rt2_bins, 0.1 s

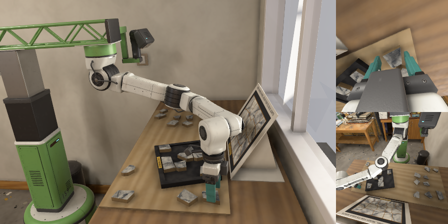R 819 -409 40, 0 0 -100, -23 -97 0, 66. Base. Camera 809 -1149 605, -16 92 -35, 99 14 -7

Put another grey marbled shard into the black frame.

0 128 128 127 127 128 128 75 128 128 128
